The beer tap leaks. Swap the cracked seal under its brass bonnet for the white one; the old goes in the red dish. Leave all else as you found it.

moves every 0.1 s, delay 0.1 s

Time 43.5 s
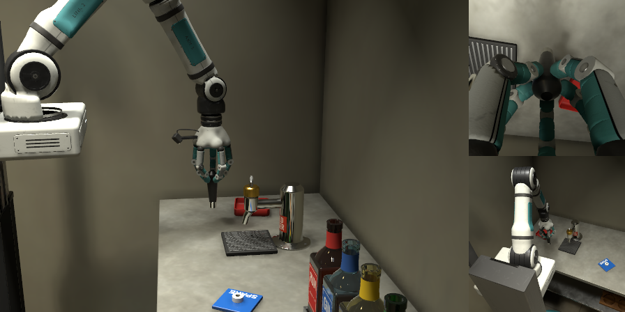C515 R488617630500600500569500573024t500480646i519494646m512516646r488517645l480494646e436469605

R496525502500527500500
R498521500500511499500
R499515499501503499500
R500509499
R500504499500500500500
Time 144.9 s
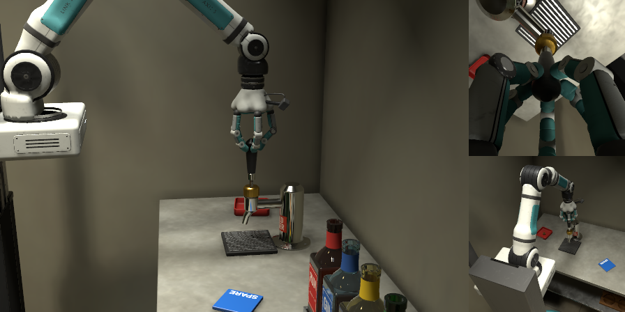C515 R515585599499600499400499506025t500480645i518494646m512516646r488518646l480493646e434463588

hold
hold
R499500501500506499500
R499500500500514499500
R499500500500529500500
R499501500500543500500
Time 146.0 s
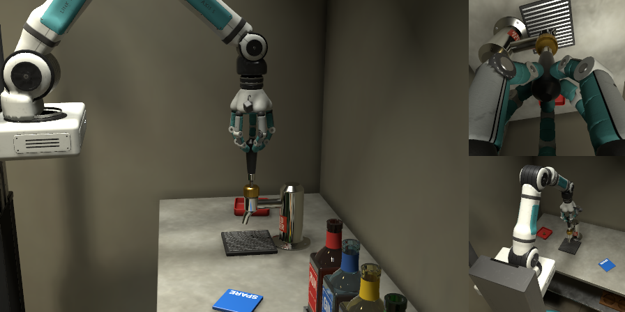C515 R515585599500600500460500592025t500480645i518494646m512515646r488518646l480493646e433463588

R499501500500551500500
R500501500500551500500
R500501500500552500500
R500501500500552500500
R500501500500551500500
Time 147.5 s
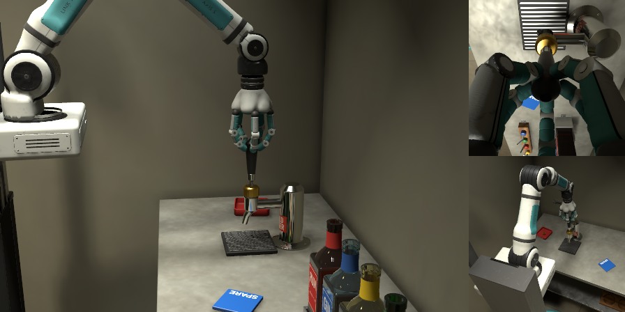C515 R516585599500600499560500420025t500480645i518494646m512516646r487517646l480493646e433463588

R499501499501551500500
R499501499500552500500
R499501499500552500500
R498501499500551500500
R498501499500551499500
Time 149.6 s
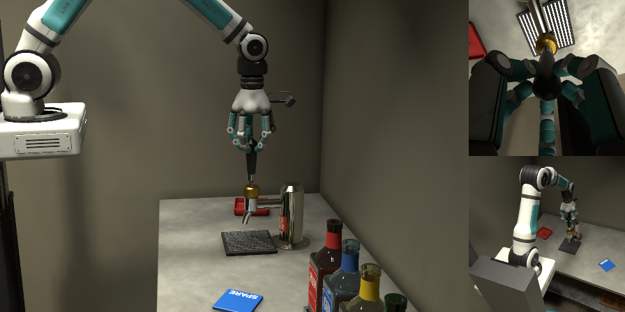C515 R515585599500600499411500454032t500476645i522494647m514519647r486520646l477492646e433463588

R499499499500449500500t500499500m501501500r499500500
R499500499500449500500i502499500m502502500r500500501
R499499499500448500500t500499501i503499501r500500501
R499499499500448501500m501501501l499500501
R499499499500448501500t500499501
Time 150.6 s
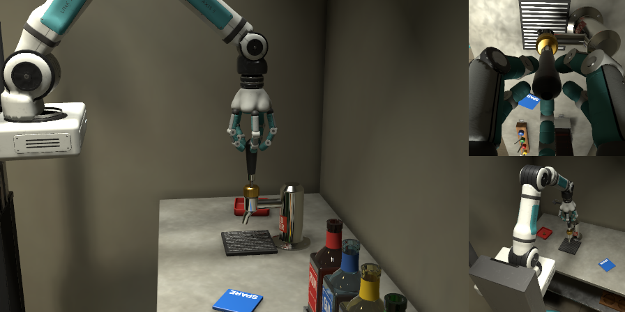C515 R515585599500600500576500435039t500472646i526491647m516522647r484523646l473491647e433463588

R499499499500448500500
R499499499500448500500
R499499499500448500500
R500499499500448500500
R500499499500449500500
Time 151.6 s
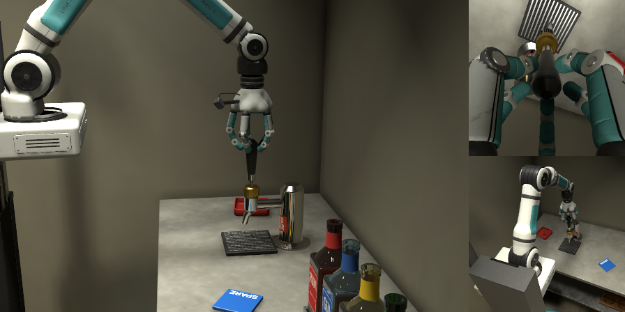C515 R515585599500600500529500596040t500472646i526491647m516523647r484523646l473491647e433463588

R499499499500449500500
R499500499500449500500
R499500499500448500500
R499499499500448500500
R499499499500448500500
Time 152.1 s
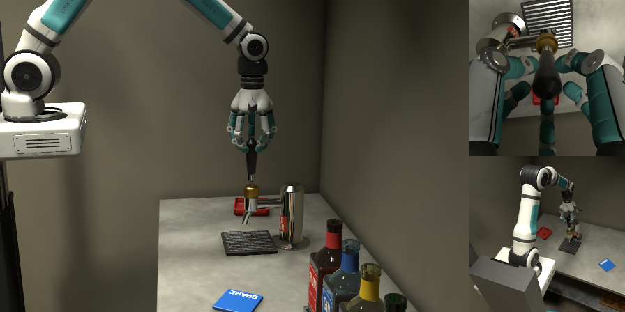C515 R515585599500600500436500577040t500472646i526491647m516523647r484523646l473491647e433463588

R499499499500448500500
R499499499500449500500
R499499499500464500500
R499499499500485500500
hold
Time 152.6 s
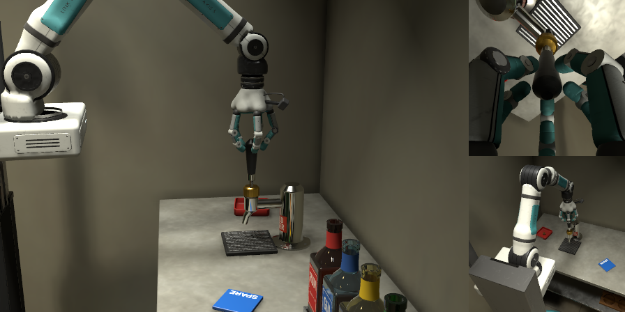C515 R515585599500600499400500506040t500472646i526491647m516523647r484523646l473491647e433463588

hold
R499499499501501499500t500502500i498501500m498497500r501498500l503501500
R499499499501502499500t500504500i495502500m497495500r502496500l505502500
Rt500504500r502496500l505502499
R499499499500501500500t500504500i495501500m496495499r503496500l506502499
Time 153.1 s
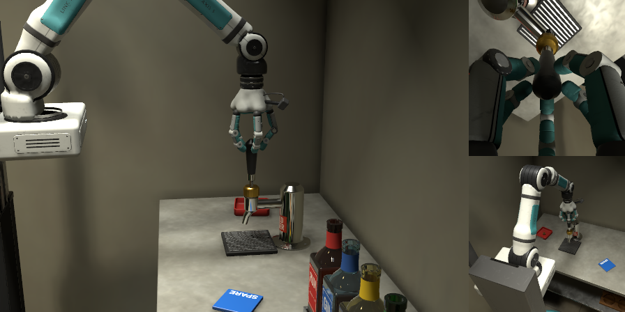C515 R515585599500600500400500507034t500475646i524493647m514520647r485520646l476492647e433463588

R499499499500502500500t500504500i495501500m496495499r503496500l505502500
R499499500500503500500t500504500i497501499m499499499r503496500l499500500
R499499500500509500500t500504498i493503496m495493496r504494497l507502497
R499500499500517500500t500513492i479507487m487482487r512483488l521506487
R499499499500532500500t500518489i474509483m483478483r515479483l526508483
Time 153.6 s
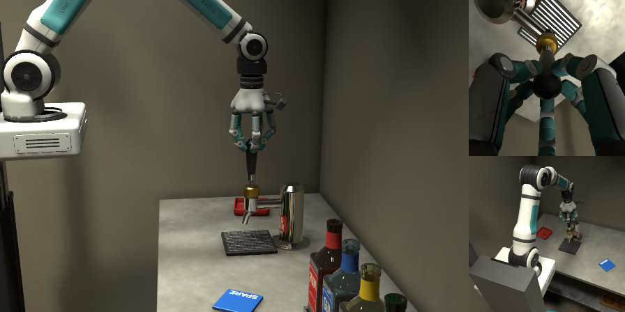C515 R515585599500600500402500517027t500478646i521493647m513517647r488517647l480493646e433463588

R499499499500546500500i474509483
R499498499500551500500t500518490i473510482m482477482r515478483l526508483
R499498499500552500500t500520488i470511479m481475479r517476480l529509480
R499498499500553500500t500523486i468512476m479473476r519473477l532510477
R499498499501553500500t500523485i467512475m479473475r519473476l532510476
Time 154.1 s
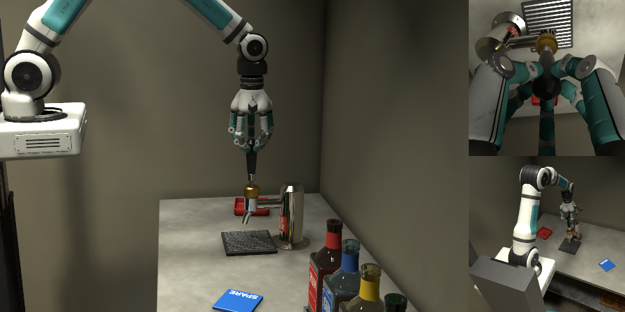C515 R515585599500600500451500587025t500479645i519493646m512516646r488516646l481494646e433463588

R499498499501553500500
R499498499500552500500
R499498499500552500500
R499498499500553500500
R499498499500553500500
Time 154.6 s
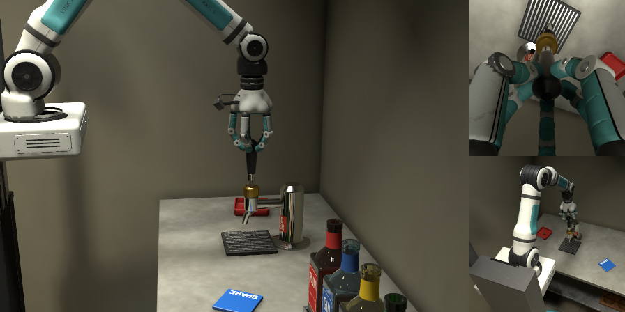C515 R515586599500600500547500588024t500480645i519494646m512516646r488516646l481494645e433463588

R499498500500552500500
R499498499500552500500
R499498499500553500500
R499498499500553500500
R499498499500552500500
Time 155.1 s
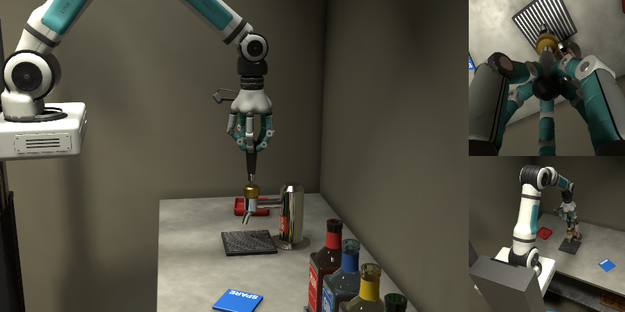C515 R515586599500600500600500507024t500480645i519494646m512516646r488516646l481494645e433463588

R499498499500552500500
R499498500500553500500
R499498500500553500500
R499498499500552499500
R499498499500552499500
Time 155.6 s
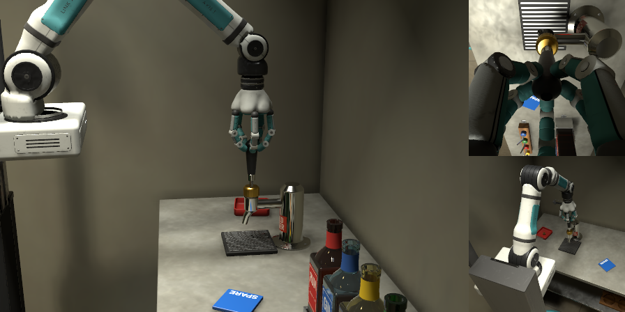C515 R515586599500600500560500420024t500480645i519494646m512516646r488516646l481494645e433463588

R499498500500553500500
R499498499501553500500
R499498499501552500500
R499498500500552500500t500522486l533509476
R499498500500553500500
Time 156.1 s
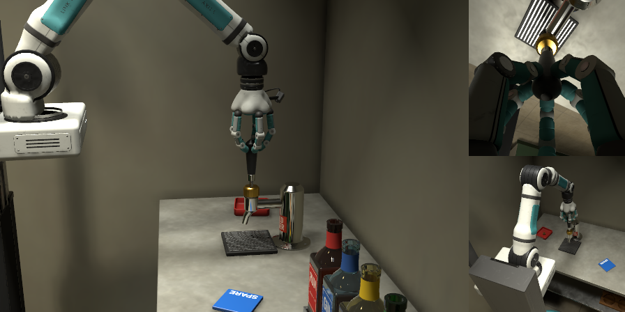C515 R515586599500600500465500406024t500480645i519494646m512516646r488516646l481494645e433463588

R499498499500553500500
R499498499500553500500
R499498500500542500500
R499498500500521500500
hold
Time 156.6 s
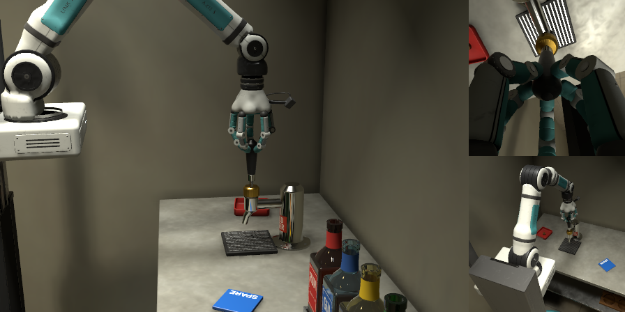C515 R515586599500600500405500468024t500480645i519494646m512516646r488516646l481494645e433463588

hold
Rt500518489i473510481m482477481r516477481l527507482
R499498499500499499500t500507496i489504494m493491494r507490494l511503494
Rt500499500i499500500m500500501r500500501l500500501
R499498499500498500500i501500500m501500500r500501500l499500500
R500498499500495500500m500500499
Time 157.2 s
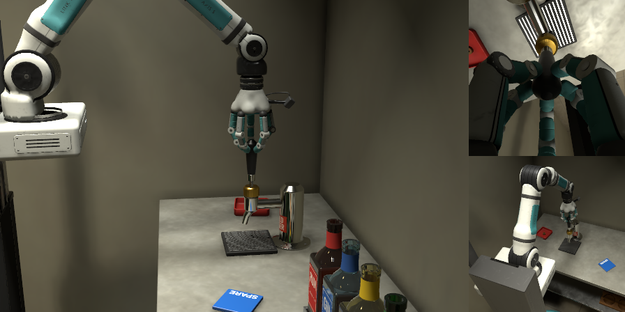C515 R515586599500600500405500468027t500478646i521493646m513517647r488517646l480493646e433463588

R499499499500490500500t500500499i500500499m500500499r500500499l500500499
R499499499500473500500t500498499i501499499m501501499r499501499l498500499
R499499499500456500500t500496500i503498499m502502499r499502499l497499499
R499499499500450500500t500497500r499503499
R499499499500449500500t500499500i501499500m501501500r499502500
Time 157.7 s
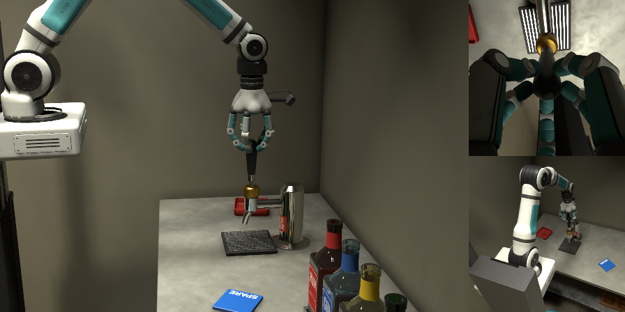C515 R515585599500600500426500433032t500475645i523493646m514519646r486519646l477493645e433463588

R499499499500448500500t500500501i502500501m501502501r499502501l498500501
R499499499500448500500t500499501i502500501m501502501r499502501l498500501
R499499499500448500500r499501501
R499499499500448501500m501501500r499501500
R499499499500448501500t500499500
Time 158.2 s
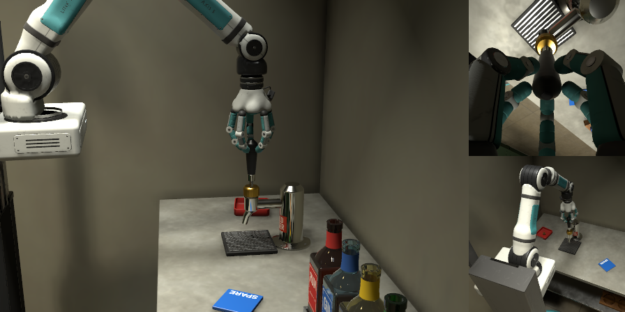C515 R515585599501600500515500401038t500473646i526492646m516522646r484522646l474492646e433463588

R499500499500449500500
R499500499500449500500
R499499499500448500500
R499499499500448500500l499499500
R499499499500448500500
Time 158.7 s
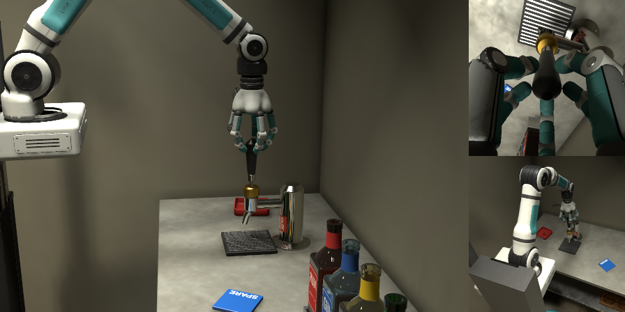C515 R515585599500600500591500458039t500472646i526492646m516522646r484523646l474492646e433463588

R499499499500448500500
R499499499500448500500
R499499499500449500500
R500499499500449500500
R499499499500448500500
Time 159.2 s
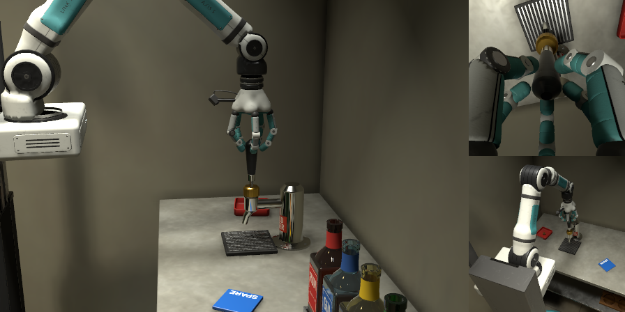C515 R515585599500600500585500553039t500472646i526492646m516522646r484523646l473491646e433463588

R499499499500448500500
R499499499500448500500
R499499499500448500500
R499499500500448500500
R499499500500449500500
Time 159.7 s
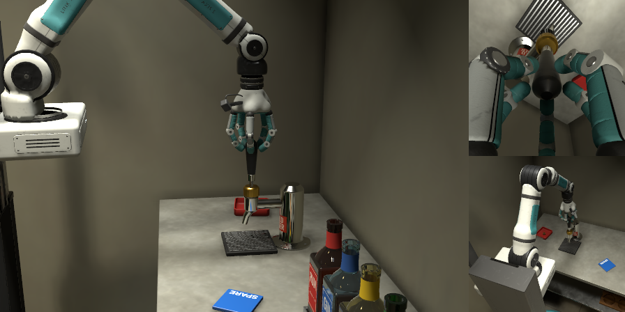C515 R515585599500600500502500600039t500472646i526492646m516522646r484523646l473491646e433463588

R499499499500449500500
R499499499500448500500
R499499499500448500500
R499500499500448499500
R499500499500449499500
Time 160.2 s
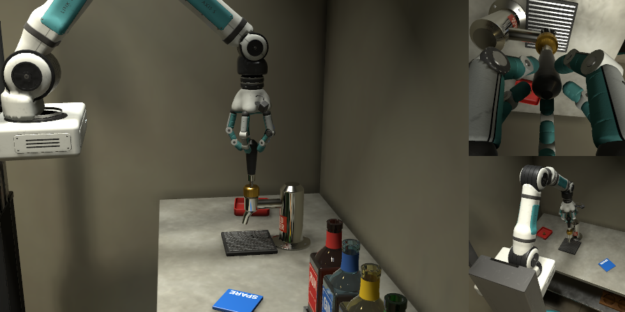C515 R515585599500600500417500556039t500472646i526492646m516522646r484523646l473491646e433463588

R499499499500462500500
R499498499500483500500
hold
hold
Rt500499500l499500500
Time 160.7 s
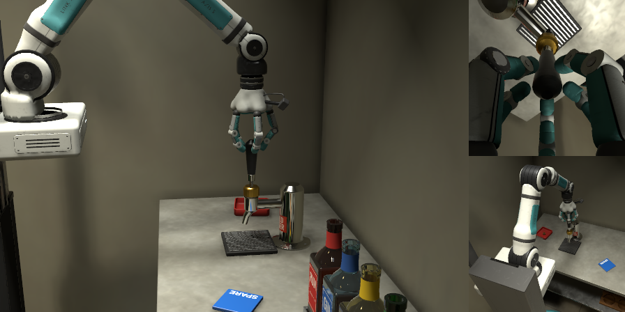C515 R515585599500600500400500505039t500472646i526492646m516522646r484523646l473491646e433463588

Rt500503500i497501500m498497500r502497500l503501500
R500500499500501500500i496501500m497496500r502496500
R499499499500502500500t500504500i495501500r502496500l504501500
R499499499t500504500i495501500m497496500r503496500l504501500
R499499499500501500500i495502500m497496500r503497500l504501500
R499499499500503500500t500504501i500501500m500499500r503496500l504501501
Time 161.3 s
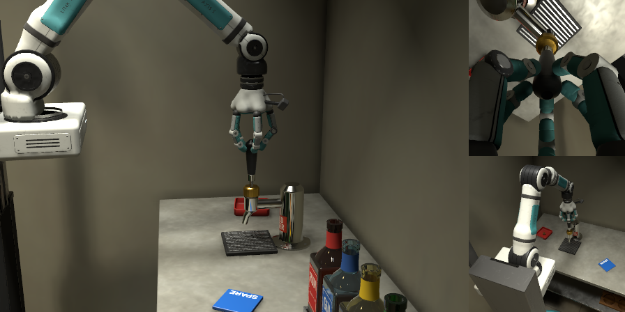C515 R515585599500600500400500507030t500477646i522493647m514519647r486519646l477492646e433463588

R499500499500509500500t500499500i501500499m500500499r500500499l504502500
R499500499500517500500t500505497i490504495m494492495r505493495l507502496
R499500499501532500500t500514492i477508487m486481488r513482488l519506488
R499499499501546500500t500518490i472510483m483477484r515478484l524507484
R499498499500552500500t500519489i472510482m483477483r516478483l525508483
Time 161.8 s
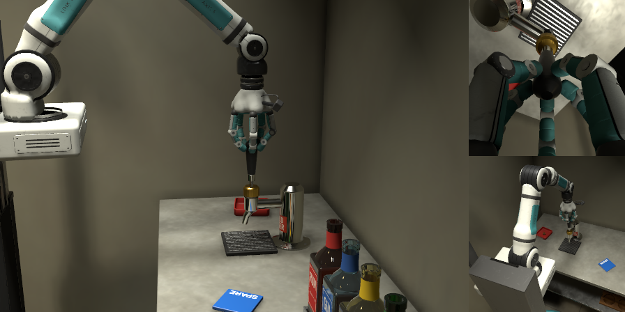C515 R515586599500600500407500536026t500478646i520493646m513517646r488517646l480493646e433463588

R500498499500552500500t500521488i470510480m482475481r518476481l528509481
R500498499500552500500t500523486i468511477m481473477r520474478l531510477
R499498499500553500500t500524485i466511475m480472475r521473476l532511476
R499498499500553500500
R499498499500552500500
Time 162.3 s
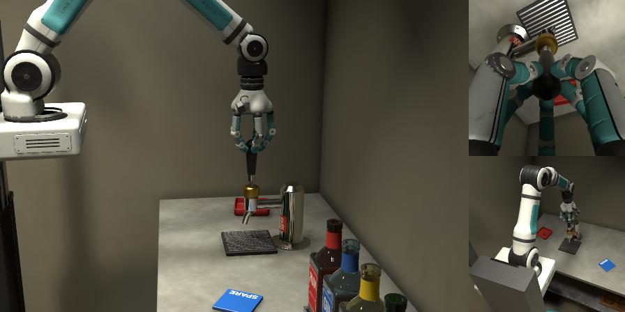C515 R515586599500600500479500598025t500479646i519493646m512516646r488516646l480493646e433463588

R499498499500552500500
R499498499500553500500
R499498499500553500500
R499498499500553500500
R499498499500552500500
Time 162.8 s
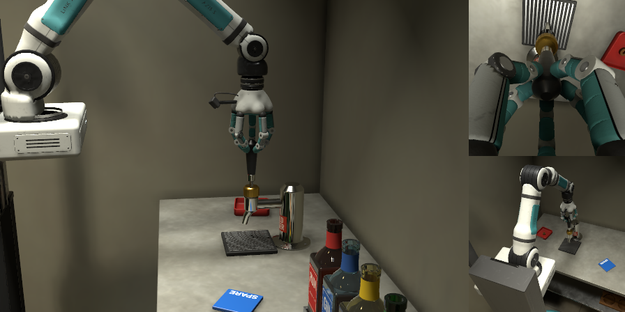C515 R515586599500600500572500570025t500479646i519493646m512516646r488516646l480493646e433463588

R499498499500552500500
R499498499500553500500
R499498499500553500500
R499498499500552500500
R499498499500552500500
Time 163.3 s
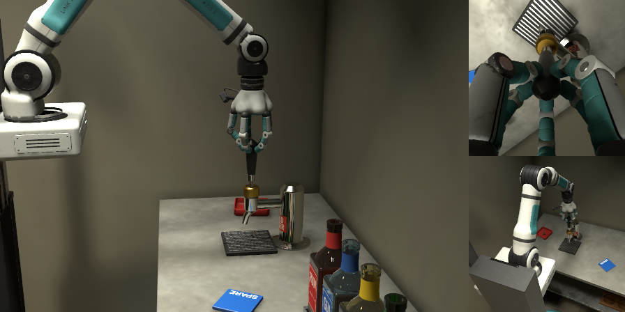C515 R515586599500600500597500477025t500479646i519493646m512516646r488516646l480493646e433463588

R499498499500553500500
R499498499500553500500
R499498499500552500500
R499498499500552500500
R499498499500553500500
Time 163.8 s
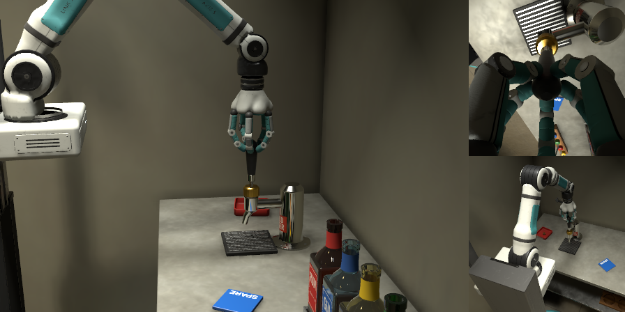C515 R515586599500600500533500406025t500479646i519493646m512516646r488516646l480493646e433463588

R499498500500553500500
R499498500500552500500i467511476m480472476l532510475
R499498499500552500500
R499498499500553500500
R499498499500553499500
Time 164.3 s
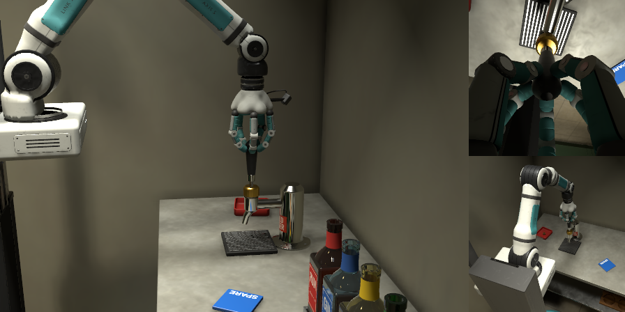C515 R515586599500600500438500421025t500479645i519493646m512516646r488516646l480493646e434463588

R499498499500542499500
R499498500500521500500
Rt500522486i469511478m481474478r519475479l530509478
Rt500517490i476508485m485479485r515481486l524507484
R499498499501500500500
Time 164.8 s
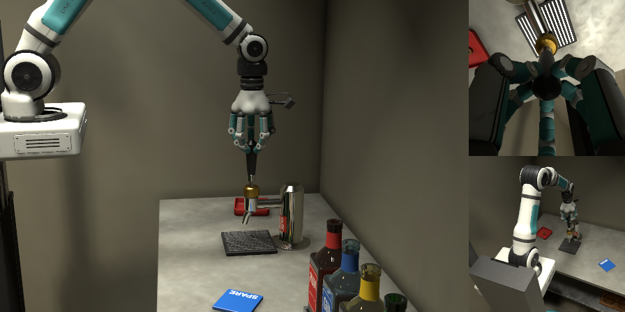C515 R515586599500600499405500469025t500479645i519494646m512516646r488516646l481493646e433463588

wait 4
R499497499
hold
hold
Rt500510495i486505493m492488493r509489493l514504492
R499497499500499499500t500501500i498501500m499499500r501499500l501500500
Rt500499500i501500500m500501500r500501500l499500500
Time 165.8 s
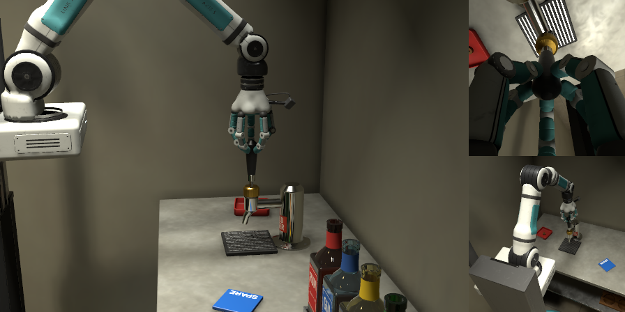C515 R515586599500600500405500469025t500479646i520493646m512517646r488517646l480493646e433463588

R499498499500498500500
R499499499500495500500t500500499i500500499m500500499r500500499l500500499
R499499499500490500500t500500499i500500499m501500499r500500499l500500499
R499499499500473500500t500496499i503499499m503502499r498503499l497499499
R499499499500457500500i504498499m503503499
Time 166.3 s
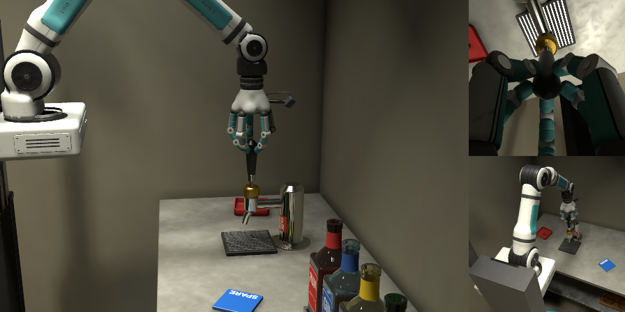C515 R515586599500600500408500461030t500477646i522493647m513519647r486518646l478492646e433463588

R499499499500450500500i503499500m501502500
R499499499500448500500t500499501i503499501m501502501r499502501l498500501
R499499499500448500500l498500501
R499499499500448500500m501501500r499501501
R499499499500448501500t500499500
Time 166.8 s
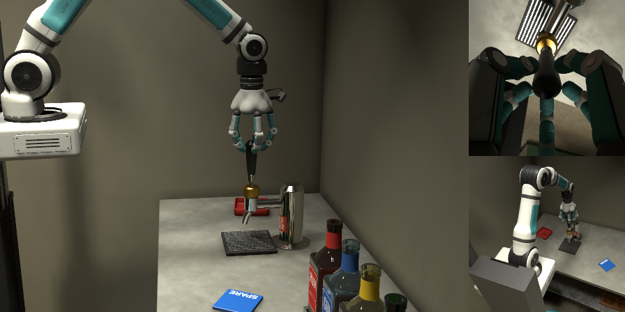C515 R515585599500600500476500403038t500473646i526491647m516522647r484522646l474492646e433463588

R499499499500449501500t500499500
R499500499500449500500
R499500499501448500500
R499499499500448500500
R500499499500448500500
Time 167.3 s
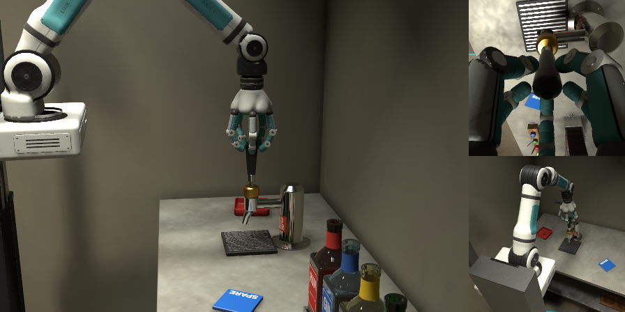C515 R515586599500600500568500426039t500472646i526491647m516522646r484522647l474492646e433463588

R499499500500448500500
R499499499500448500500
R499499499500448500500
R499499499500449500500
R499499499500449500500
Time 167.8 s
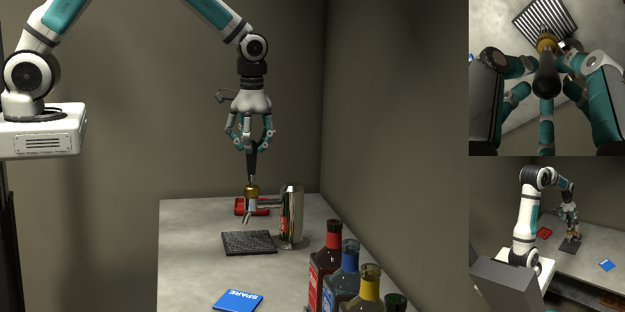C515 R515585599500600500599500517039t500472646i526491647m516522646r484522647l474492646e433463588

R499499499500448500500
R499499499500448500500
R499499499500448500500
R499499499500448500500
R499499499500449500500
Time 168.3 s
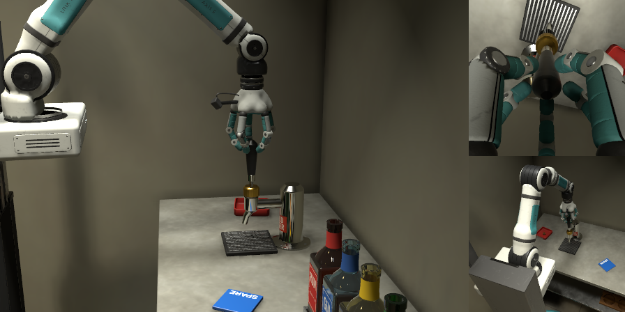C515 R515585599500600500540500592039t500472646i526491647m516522646r484522647l474492646e433463588

R499499499500449500500
R499499499500448500500
R499499499500448500500
R499499499500448500500
R499499499500448500500
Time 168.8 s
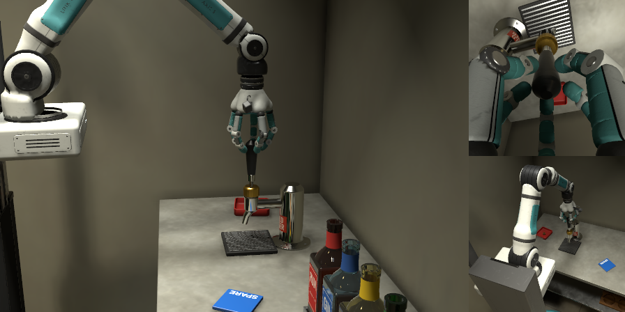C515 R515585599500600500445500584039t500472646i526491647m516522646r484522647l474492646e433463588

R499499499500448500500
R499499499500449500500
R500499499501462500500
R500499499501483499500
R499500499
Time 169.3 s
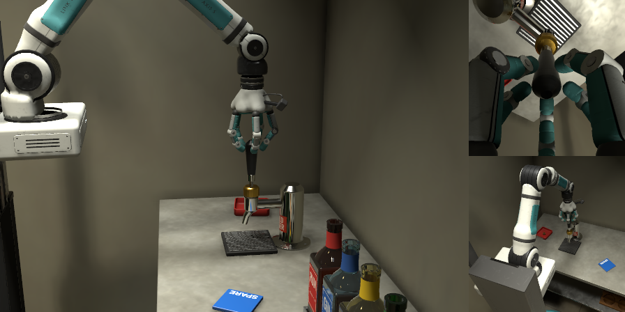C515 R515585599500600500400500508039t500472646i526491647m516522646r484522647l474492646e433463588

hold
hold
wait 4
Rt500501501i498501500m499499501r502498500l501500501
R499500499500501500500t500504501i495502500m497497501r503496500l504501501
R499500499500502500500i495502500m497496500r503496500l505501500
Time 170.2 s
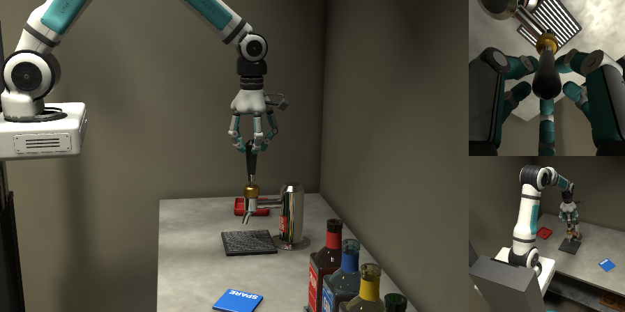C515 R515586599500600500400500506038t500473647i526492647m516522647r484521647l474492647e433463588

Rt500506500i495502500m496495500r503496500l506502500
R499499499500501500500t500506500i494502500m496495500r503496500l506502500
R499499499500503500500t500506500i499500500m497495500r501499500l501500500
R499499499500509500500t500506496i491503495m495492495r506492495l509503495
R499499499500517500500t500515490i478507486m486481485r514481486l522507486
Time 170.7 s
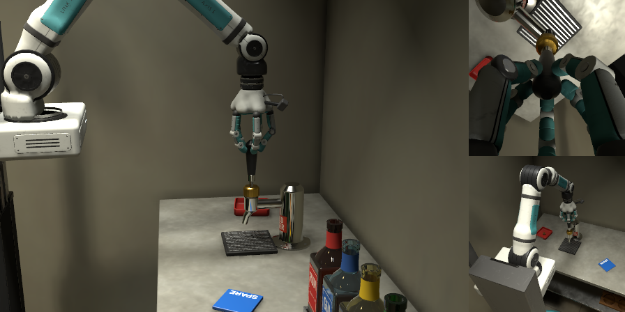C515 R515586599500600500401500511028t500478648i521493648m513518648r487518648l478493648e433463588

R499499499500532500500t500524484i468511476m480473475r520472476l533510476
R499498499500546500500t500525483i466512474m478472473r520471474l534511474
R499498499500552500500t500525484i467512475m479472474r520471475
R499497499500552500500l533510475
R499497499500552500500
